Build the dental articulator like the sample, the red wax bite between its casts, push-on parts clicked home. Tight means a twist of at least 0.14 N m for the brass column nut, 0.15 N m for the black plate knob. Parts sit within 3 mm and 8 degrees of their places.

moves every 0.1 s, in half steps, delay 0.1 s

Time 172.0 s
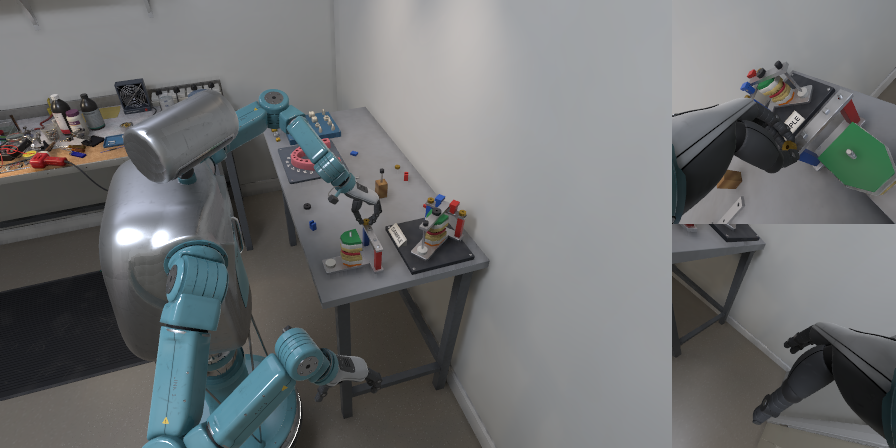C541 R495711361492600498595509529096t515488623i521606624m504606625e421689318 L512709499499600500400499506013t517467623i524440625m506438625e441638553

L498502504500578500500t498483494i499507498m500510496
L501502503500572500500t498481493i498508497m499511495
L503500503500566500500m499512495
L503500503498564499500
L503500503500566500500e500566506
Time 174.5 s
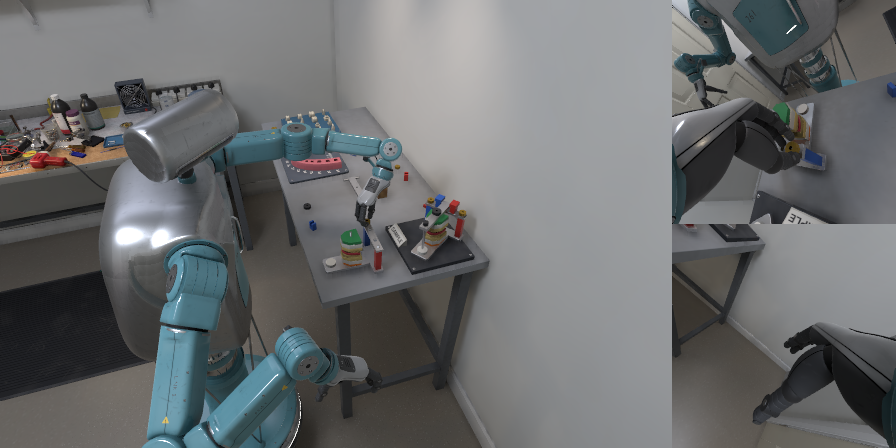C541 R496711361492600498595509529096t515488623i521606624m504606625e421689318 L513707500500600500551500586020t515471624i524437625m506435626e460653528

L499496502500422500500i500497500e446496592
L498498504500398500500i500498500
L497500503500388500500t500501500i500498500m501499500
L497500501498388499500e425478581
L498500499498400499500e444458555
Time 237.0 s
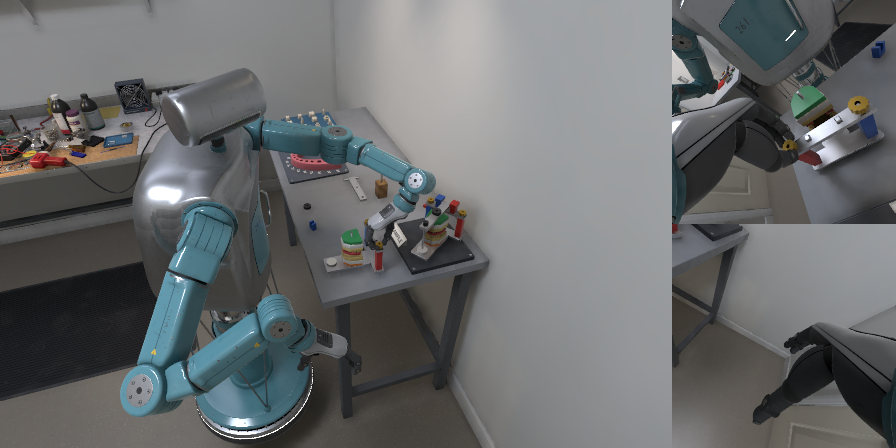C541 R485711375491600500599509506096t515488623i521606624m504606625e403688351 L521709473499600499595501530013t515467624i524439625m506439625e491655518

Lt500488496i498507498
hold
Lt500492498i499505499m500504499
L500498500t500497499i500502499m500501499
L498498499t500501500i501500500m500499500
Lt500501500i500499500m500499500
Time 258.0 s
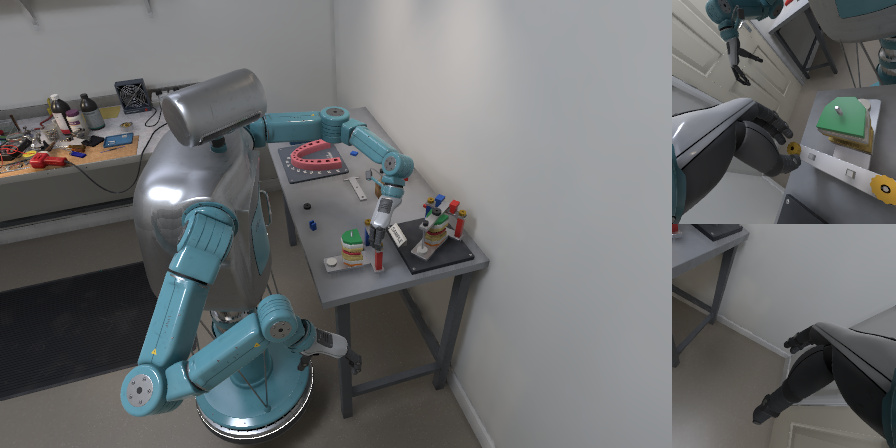C541 R485711376491600500599509506096t515488623i521606624m504606625e403688351 L521707474500600501518499598027t515474624i524432625m506432625e488652555

L498500499500410500500
L498498499497420501500e491436522
L498500499497426501500e493458512
L496500500499426502500e496504509
L496500498499422502500e501550503
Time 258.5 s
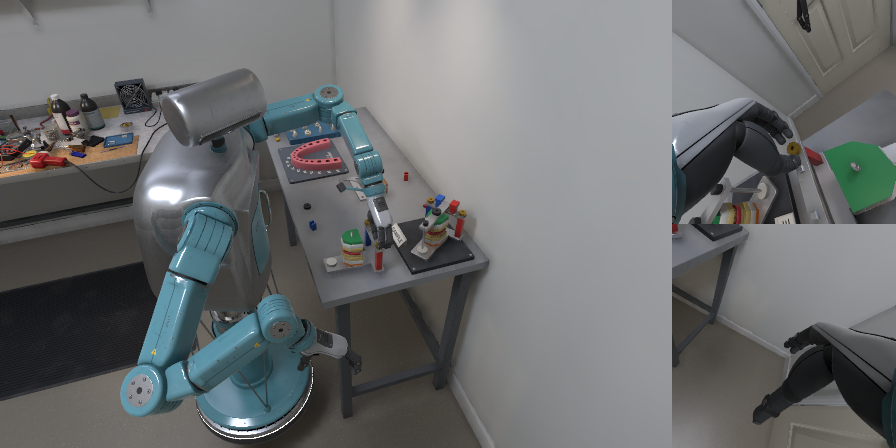C541 R485710375491600500599509506096t515488623i521606624m504606625e403688351 L520706473500600501448499585027t515474624i524432625m506432625e486642561

L503500499498414499500e506558490
L505498498499404497500
L503500497501400498500
L501504498500410500500
L500508500500430500500
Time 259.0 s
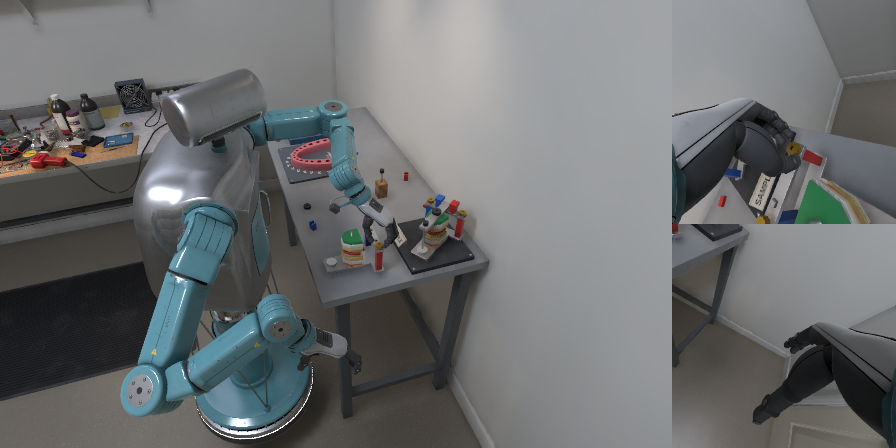C541 R485711375491600500599509506096t515488623i521606624m504606625e403688351 L520707473500600500402500520027t515474624i524432625m506432625e489652552

L500514500501458498500
L500514500501482498500
hold
L500504500
hold
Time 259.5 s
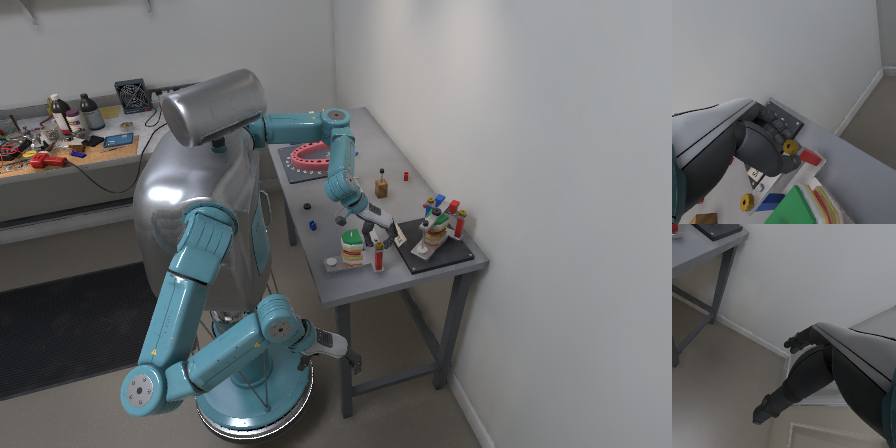C541 R485711376491600500599509506096t515488623i521606624m504606625e403688351 L520709473501600500400501500027t515474624i524432625m506432625e490654547

hold
L502500501t500498500i500503500m500503500
L503500499t500492500i500505500m500505500
Lt500491500m500505500
L500500500500504500500t500497500i500505500m500505500
L502500501500520500500t500502500i500505500m500505500e497488518
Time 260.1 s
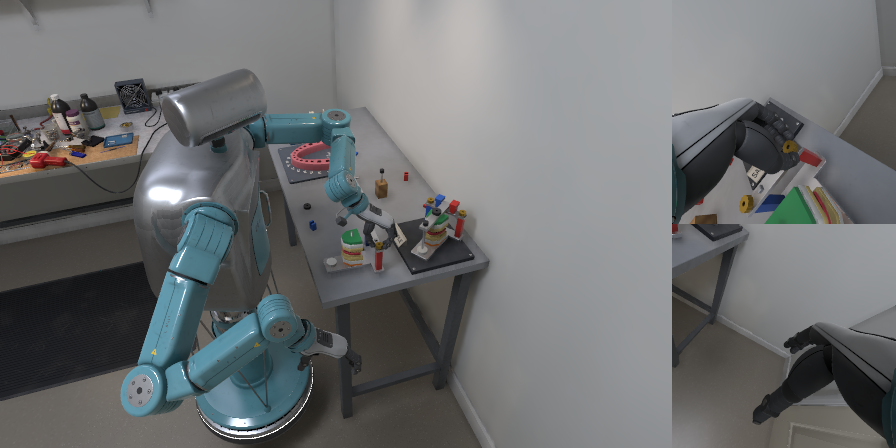C541 R485711375491600500599509506096t515488623i521606624m504606625e403688351 L521709473500600500400500501017t515469624i524437625m506436626e490654547

L502500501500540500500t501494498i499503499m500503498
L499500502500564500500t501484495i499504498m500505497
L499500502500580500500t502477492i499506497m499507496
L501500503499588502500t501480494i499507498e482484553
L502500501499590502500i499508497m500508497
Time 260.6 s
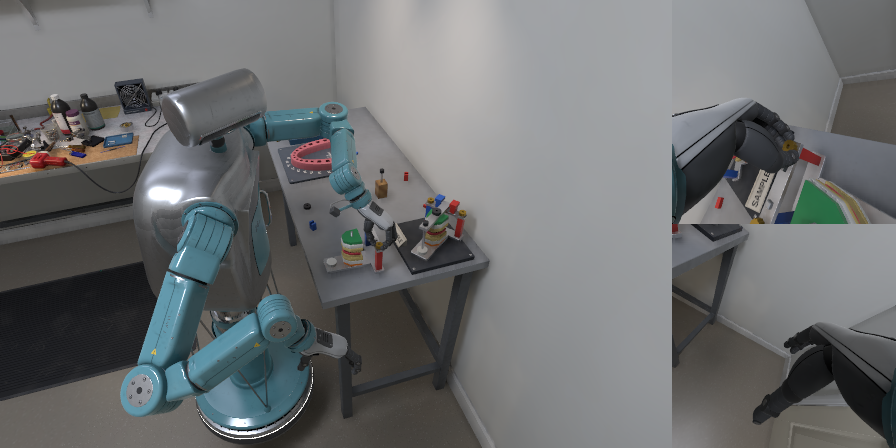C541 R485711376491600500599509506096t515488623i521606624m504606625e403688351 L520710473500600500413500550013t516466623i524438625m506439625e487651559

L502500501500586500500t500483494i498509497
L503500499500580500500e497480507
L503500499500576500500
L503498499500576500500
L503500499498574499500
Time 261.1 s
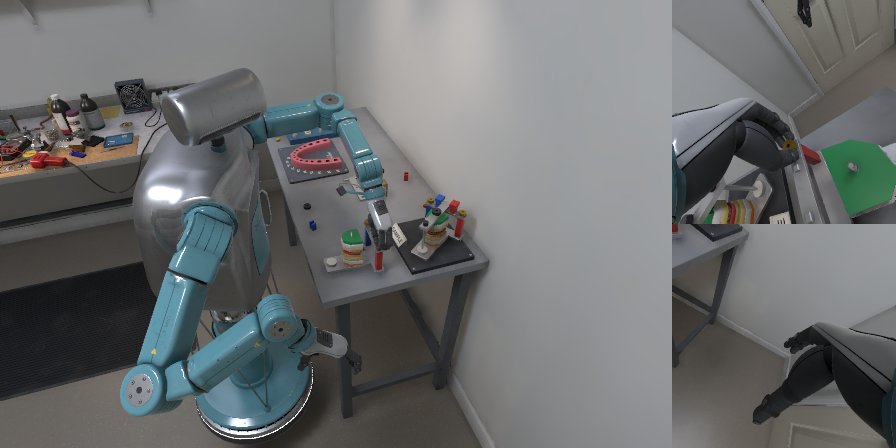C541 R485711375491600500599509506096t515488623i521606624m504606625e403688351 L521710474500600501470499595013t517466624i524439625m506439625e486649560

L503500499498568499500
L501498498500556500500
L501498498500532500500
Lt498482494
hold
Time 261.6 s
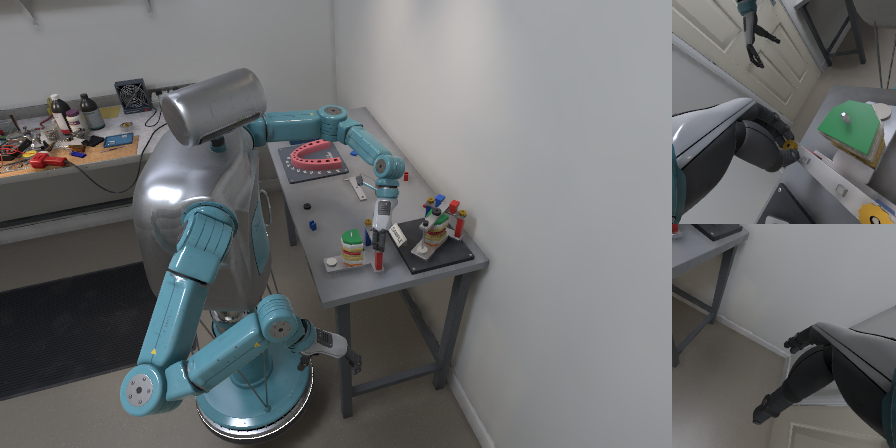C541 R485711376491600500599509506096t515488623i521606624m504606625e403688351 L521709474500600499515501599013t517467624i524438625m506439625e488655555

hold
L501500498502518501500
L501500498502534501500
L501500498500542500500
L501500498500540500500
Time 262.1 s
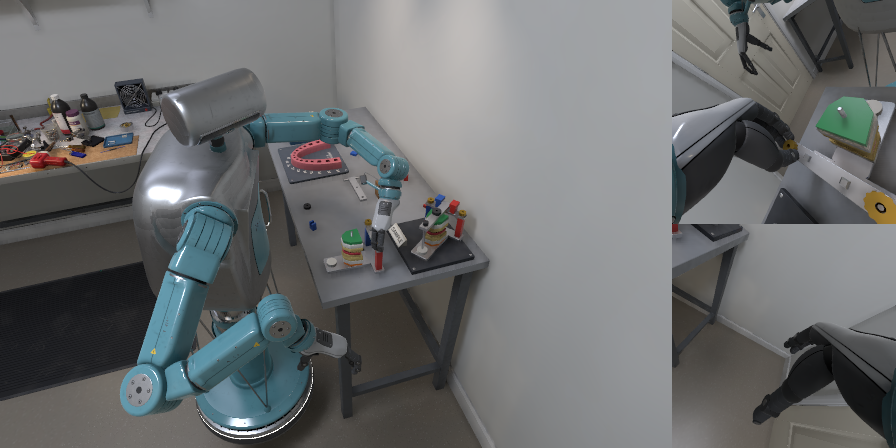C541 R485711376491600500599509506096t515488623i521606624m504606625e403688351 L521710473500600500530500595013t517467624i524438625m506439625e489657551

L499500497500528500500
Lt497482493
hold
hold
L499500497503518499500
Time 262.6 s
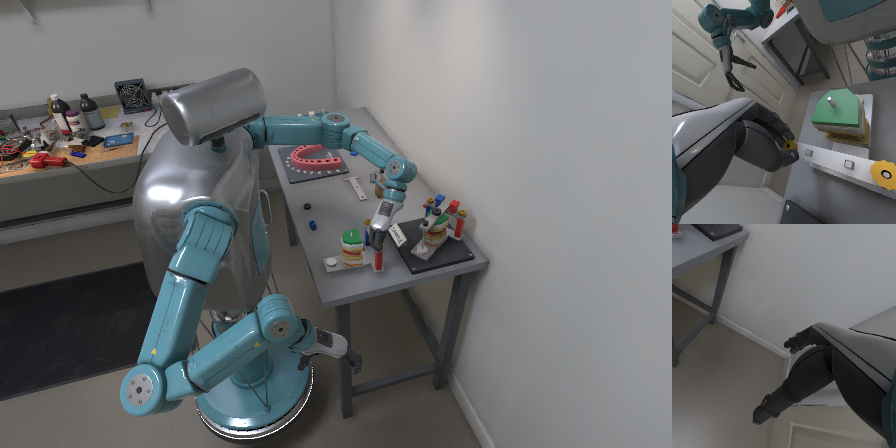C541 R485711376491600500599509506096t515488623i521606624m504606625e403688351 L521710473500600499545501589013t516467624i524439625m506439625e489657547

L499500497503534499500
L499500497502542501500
L499500497502542501500
L499500497502528501500
hold
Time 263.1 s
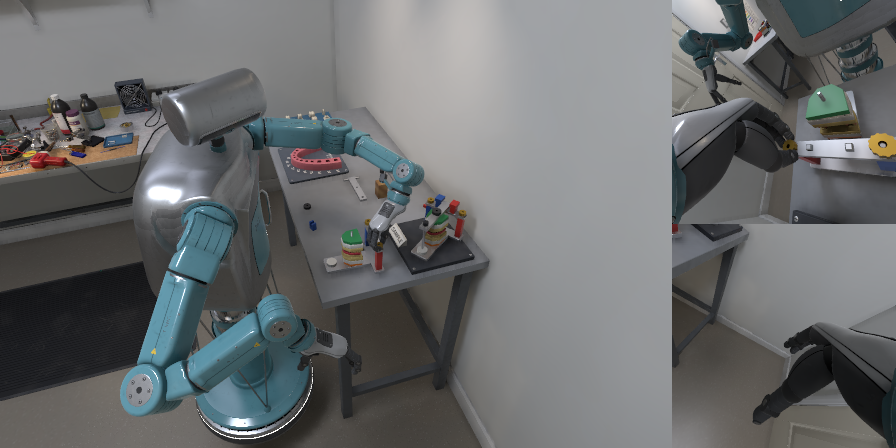C541 R485711376491600500599509506096t515488623i521606624m504606625e403688351 L521710473500600500569500573013t515467624i524439625m506439625e491658537

hold
L498500499500522500500
L498498499500540500500
L497498497503532499500
hold
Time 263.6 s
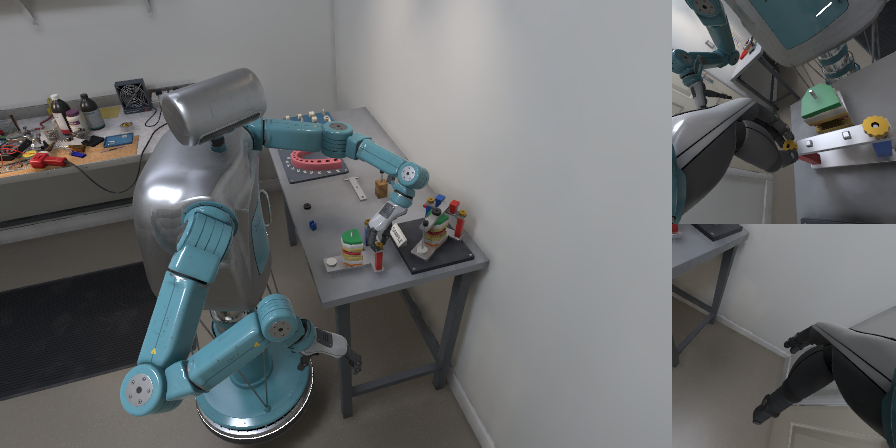C541 R485711375491600500599509506096t515488623i521606624m504606625e403688351 L521710473500600499581501559013t515467624i524438625m506439625e491657531

hold
L498500499502522501500
L498500499500540500500
L497498497500532500500
hold
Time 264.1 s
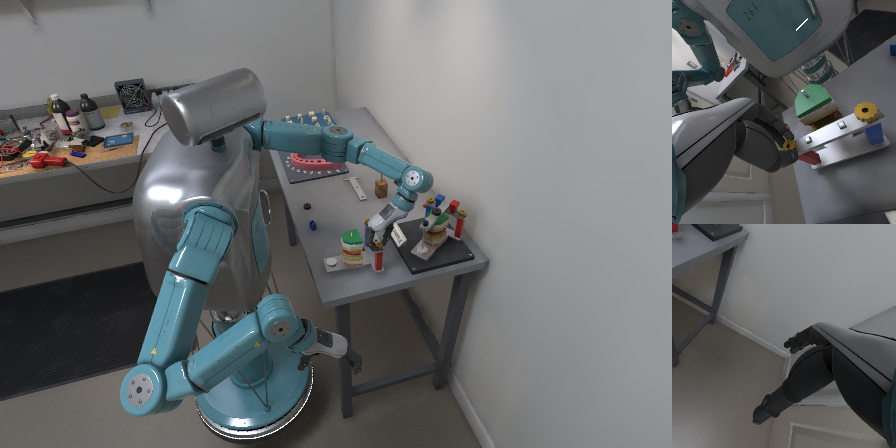C541 R485711375491600500599509506096t515488623i521606624m504606625e403688351 L521710473500600499591500542013t515467624i523438625m506439625e491656523

hold
hold
Lt499491497i500504499m500504498
L498496499t501500500i500501500m500501500
Lt500501500i500499500m500499500
Lt499501500i500498500m500498500
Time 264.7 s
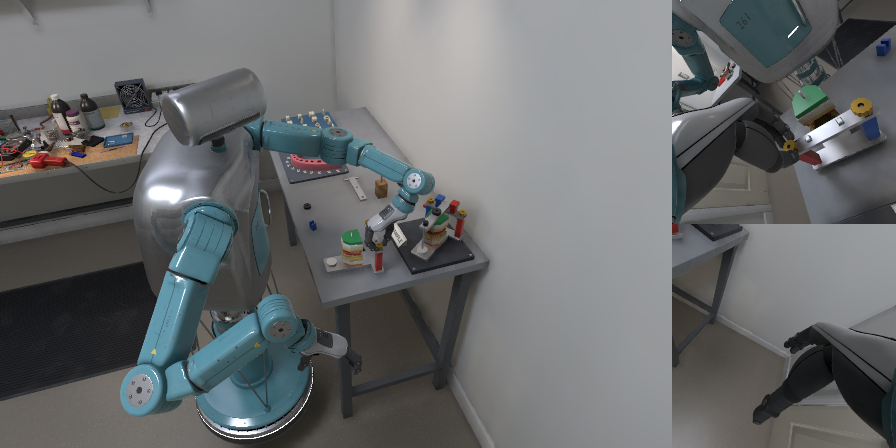C541 R485711375491600500599509506096t515488623i521606624m504606625e403688351 L521709472500600500592500540016t516469624i524438625m506439625e491656522

L500494500502496501500t499501500i500497500m500497500
L500488500502490501500t499501500i500497500m500497500e503488512
L500486500500472500500t500503499m500496500e503490545
L499490502500450500500e505498571
L501496503500422500500t500503500i500498500e497506601
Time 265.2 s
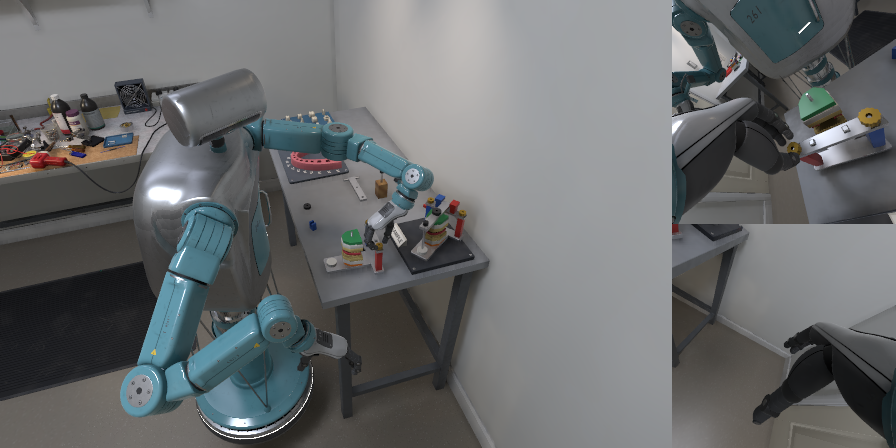C541 R485711375491600500599509506096t515488623i521606624m504606625e403688351 L521707472500600500582500558023t515472624i524434625m506434625e492655530

L501498503500402500500m500499500
L499498502498392499500m500499500
L497500501498394499500e476484603
L498504499497408501500
L498508499497428501500
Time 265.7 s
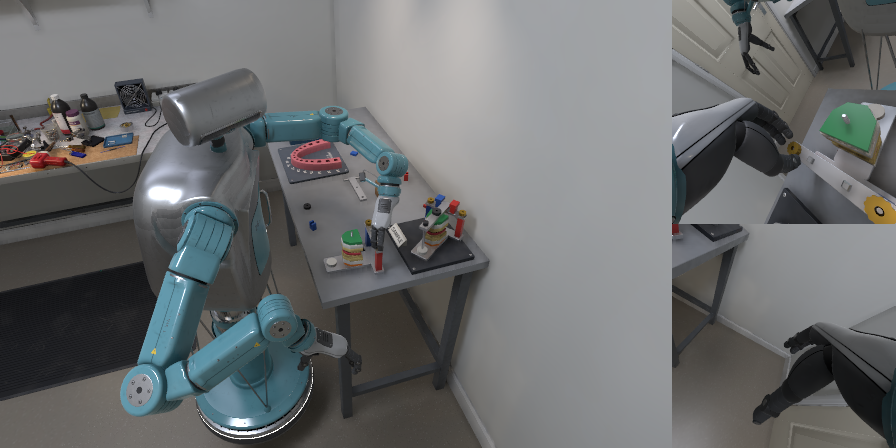C541 R485710376491600500599509506096t515488623i521606624m504606625e403688351 L521707473500600501506499600026t515474624i524433625m506432625e487653556

L498514499497456501500
L500514500498480499500
hold
hold
hold
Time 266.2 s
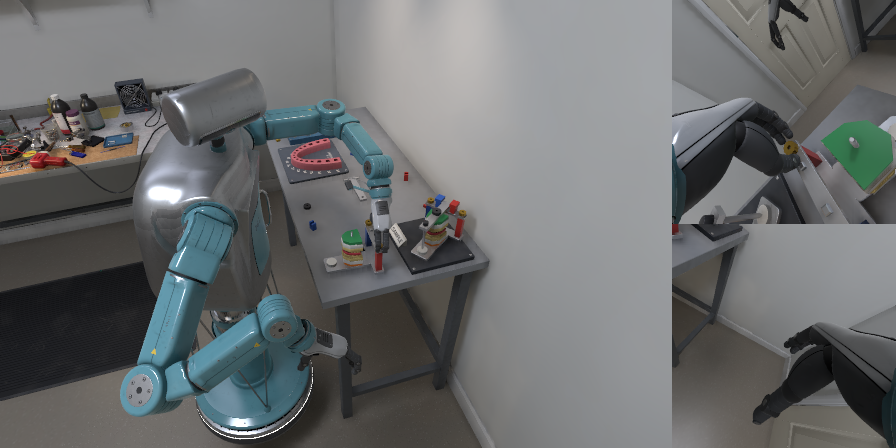C541 R485711375491600500599509506096t515488623i521606624m504606625e403688351 L521709473500600500485500599026t515473624i524433625m506432625e486652560

Lt500501500
Lt500498500i500502500m500502500
L500502500t500496500i500504500m500504500
L502502501m500504500
Lt500496500i500504500m500505500
L500500500500504500500t500497500i500504500m500505500
L500500500500520500500t500497500i500504500
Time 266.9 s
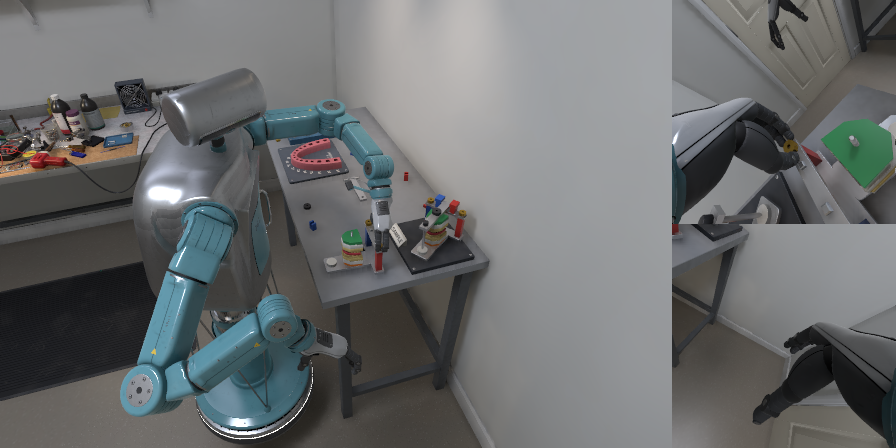C541 R485711375491600500599509506096t515488623i521606624m504606625e403688351 L521709473500600500486500599017t515469624i524438625m506438625e486652559

L500500500500534500500t500497499i500501499m500501499
L500502500500534500500t501489497i499504499m500504498
L500502500502528501500t501482494i498508497m499507496
L500500500500536500500t501481493i498509497m499508496e509504473
L499500497500546500500t500481493i498511496m500509496
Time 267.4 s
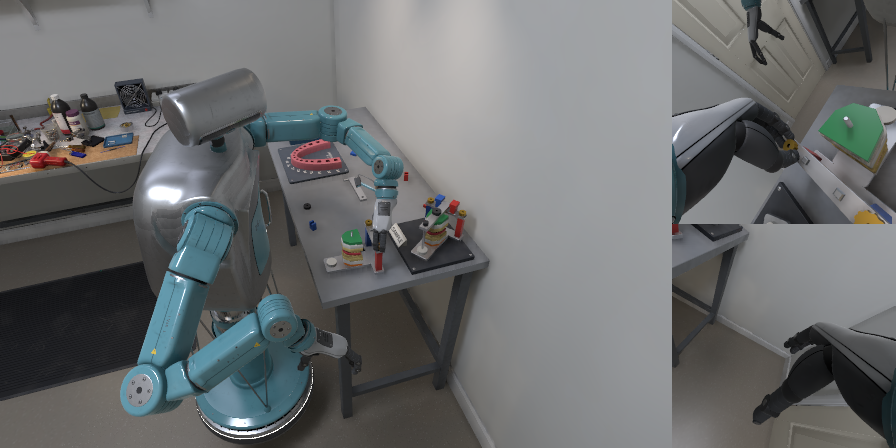C541 R485711376491600500599509506096t515488623i521606624m504606625e403688351 L521710473500600500516500599013t517467624i523438625m505439624e488655554

L499500497500532500500
L498500499500514500500m500508497
Lt499482494
hold
L498500499500502500500
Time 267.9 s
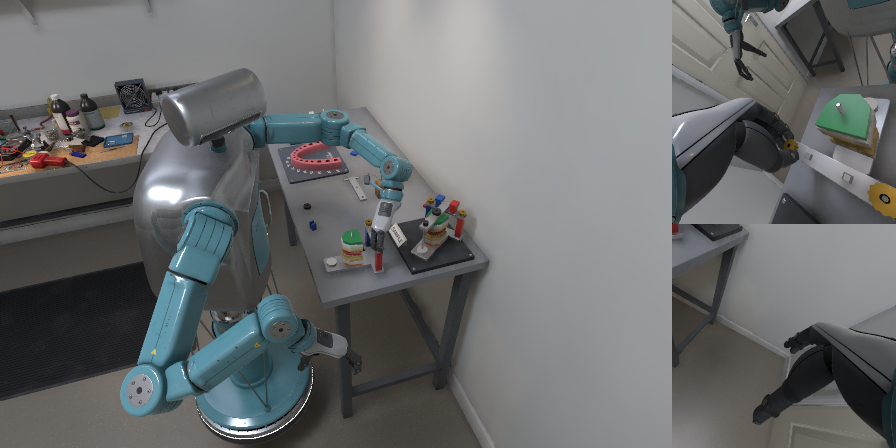C541 R486711375491600500599509506096t515488623i521606624m504606625e403688351 L521710473500600500531500595013t516467624i523438625m505441624e489656551

L497500501500516500500
L497500501500532500500
L497500501502542501500
L498500499503540499500
L498500499500526500500
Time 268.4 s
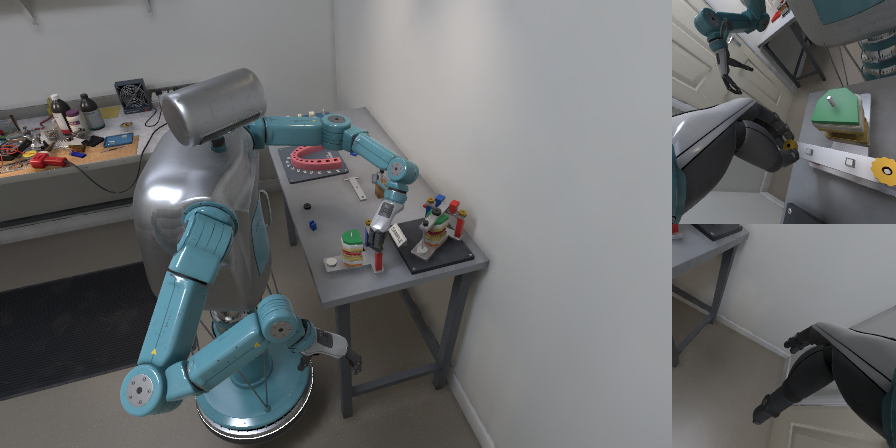C541 R486711375491600500599509506096t515488623i521606624m504606625e403688351 L521710473500600500554500584012t517467624i523438625m505441624e490657543

L497500501500510500500t497482493m501506498
hold
hold
L497498501t498491497i499505498m500503498
L497496501t501500500i500499500m499500500
Lt500501500m499499500
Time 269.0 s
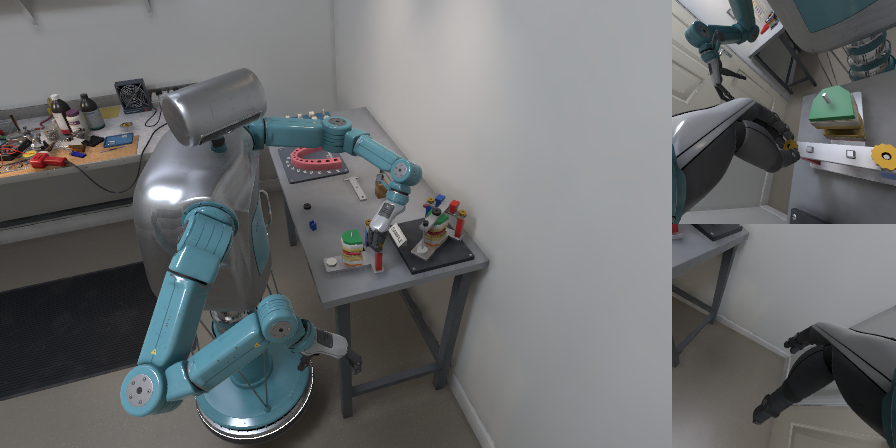C541 R486711375491600500599509506096t515488623i521606624m504606625e403688351 L521709473500600500558501581014t518468624i523438625m506440625e491657542

Lt500501500i500498500m500499500
L500494500500496500500t500501500i500498500m500498500
L500488500500490500500t500502500i500497500m500498499
L499486502500472500500t500503500m500497499e497486533
L499490502500452500500t499503500m500496500
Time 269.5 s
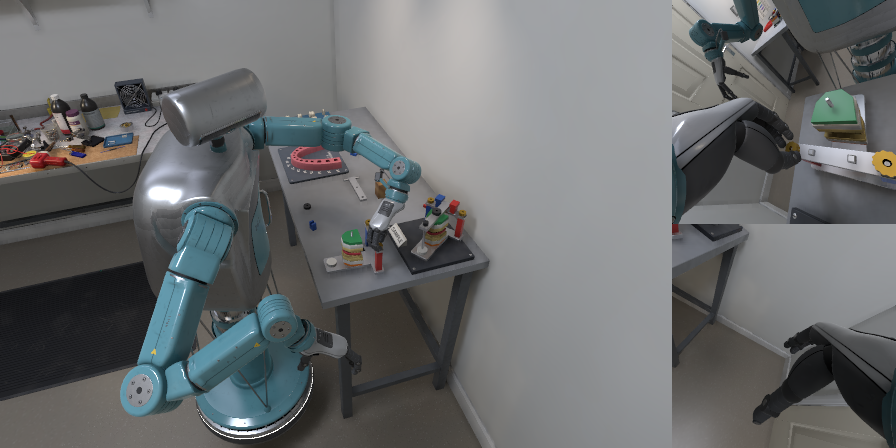C541 R485711375491600500599509506096t515488623i521606624m504606625e403688351 L521707473500600500550500587020t518471624i523434625m505437624e490656545

L499494502500436500500i500499500m501496501
L500498500500428500500t498502500i500499500m501497501
L500504500500428500500i500499500e485474550
L498508499500436500500
L498512499500458500500m500499500
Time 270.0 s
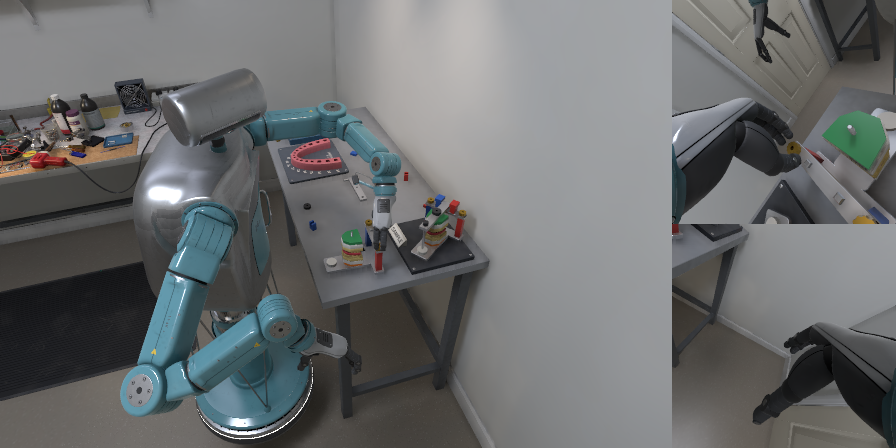C541 R485711375491600500599509506096t515488623i521606624m504606625e403688351 L521707473500600501492500600026t516474624i523433625m506433625e487650559

L498514499497480501500i500499500
hold
L500504500500500500500
hold
Lt499501500
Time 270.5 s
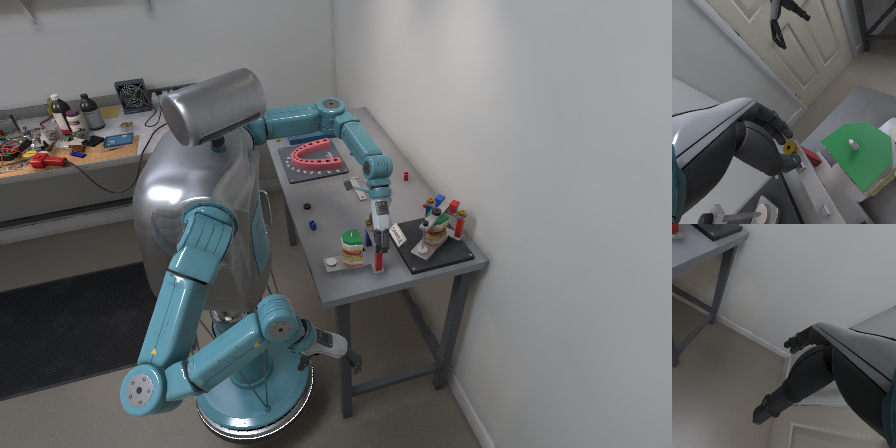C541 R485711375491600500599509506096t515488623i521606624m504606625e403688351 L520709472500600500484500599026t516473624i523432625m506432625e486650560

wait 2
L502500501t500497500i500504500m500505500
Li500509500
L502502501t500497500i500506500m500505500
L500500500500502500500t500497500i500504500m500505500
L500500500500520500500t500497500i500499500
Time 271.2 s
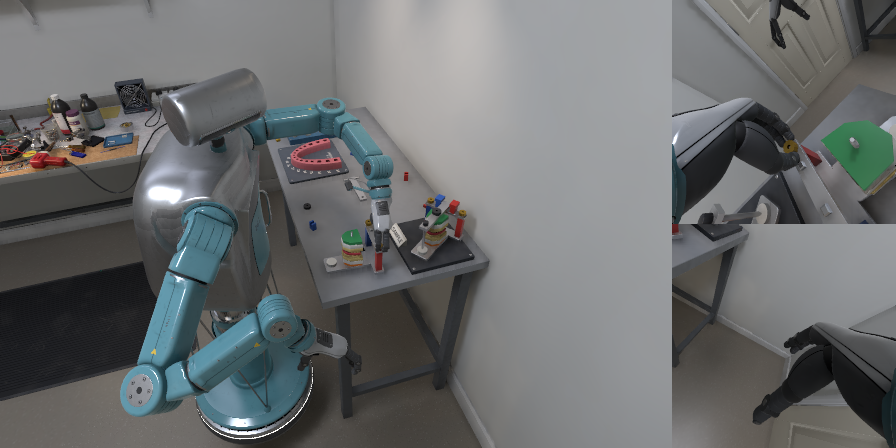C541 R485711375491600500599509506096t515488623i521606624m504606625e403688351 L521709473500600500484500599017t515470624i524438625m506438625e486651559

L500500500500536500500m500501500
L502502501500534500500t500494498i499504499m500503498
L500502500500528500500t501487496i499509498m500507497
L500500500500536500500t501485495i499510497m500508497
L500500500500544500500i499510497
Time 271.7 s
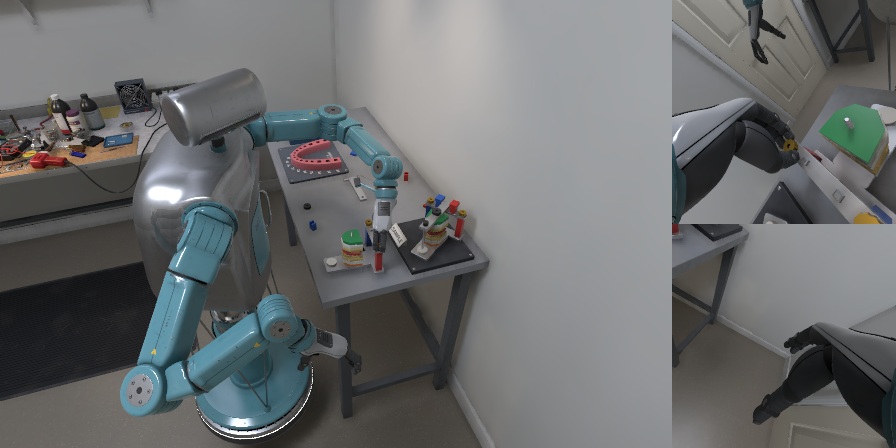C541 R485711375491600500599509506096t515488623i521606624m504606625e403688351 L521709473500600500514500599014t517468624i524438625m506440625e488655555

L498500499500532500500t499483494i498511496m500508496
Lt499481493i498513496m500508496
Lt499478492i498514495m500508496
hold
hold
L497500501502512501500e501494492
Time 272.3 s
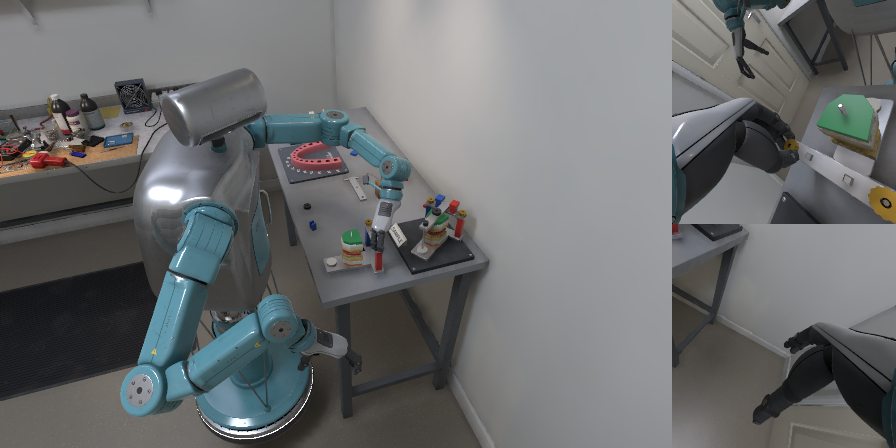C541 R486711375491600500599509506096t515488623i521606624m504606625e403688351 L521710473500600499528501596012t515467624i525439625m506442624e489657552

L497500503502528501500
L497500501500540500500
L497502501500544500500
L497500501500534500500
hold
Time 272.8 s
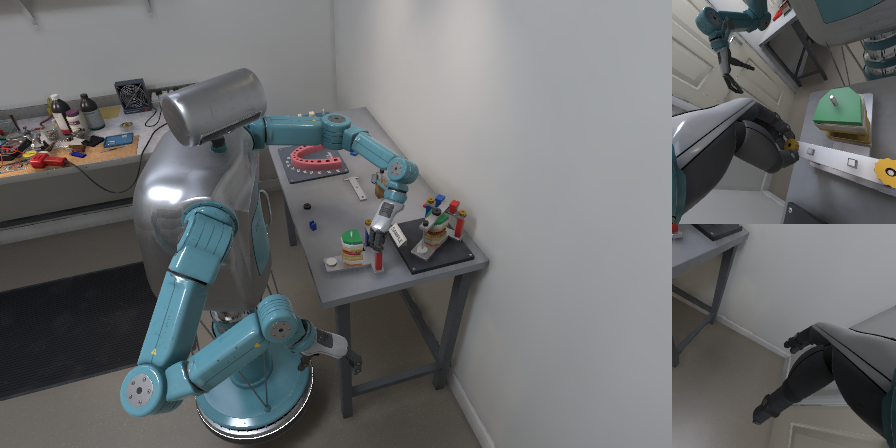C541 R486711375491600500599509506096t515488623i521606624m504606625e403688351 L521710472500600499554501584012t516467624i525439625m506443624e490657543

L497500503
hold
Lt500480492m500506497
Lt500490497i498506498m500503499
L497498503t500501500i500499500m500501500
L496498505503500499500m500499500
Lt500501500i500498500m500499500
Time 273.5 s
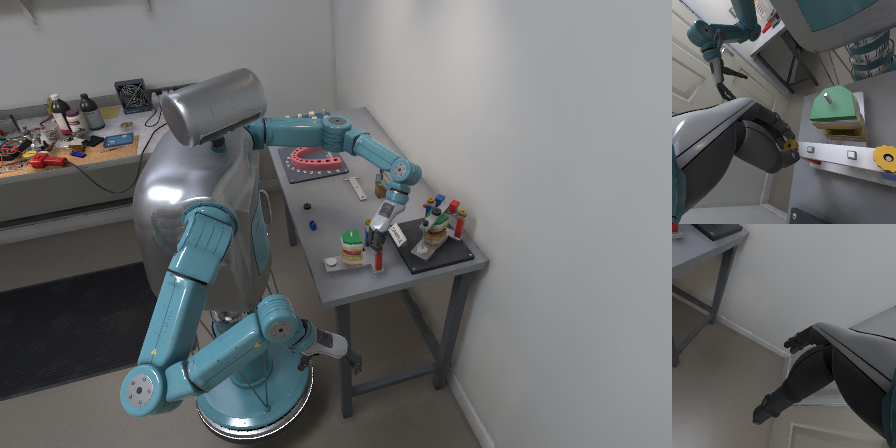C541 R486711375491600500599509506096t515488623i521606624m504606625e403688351 L521709473500600499557501582015t517469624i525438625m506441625e490657543

L498496504502496501500t500501500i500498500m500498499
L499490502500492500500t500503500i500496500m500498499
L499488502500478500500t500505500i500496500m500495499
L501488503500460500500t499504500m500494500e493484543
L500492500500444500500t499502500i499498500
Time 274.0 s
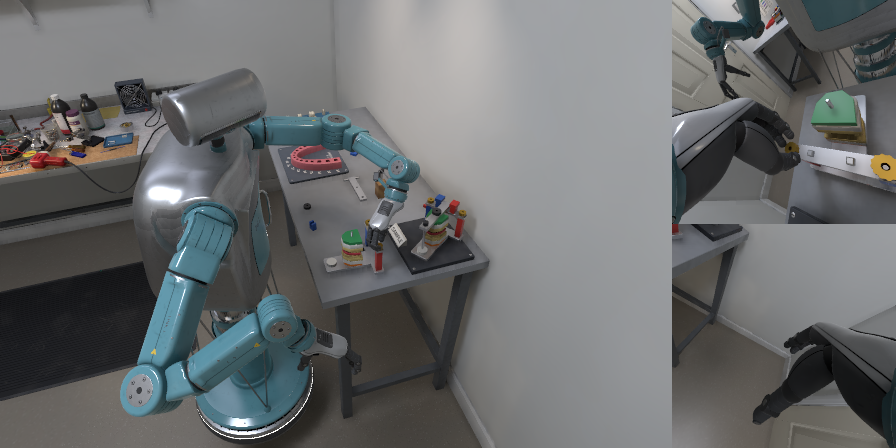C541 R485711376491600500599509506096t515488623i521606624m504606625e403688351 L520707473500600500547500588024t516473624i525434625m506435624e490655548

L500496500500436500500m500498501
L500502500500432500500
L500506500500432500500e489472541
L498510499498450499500
L497512501498474499500
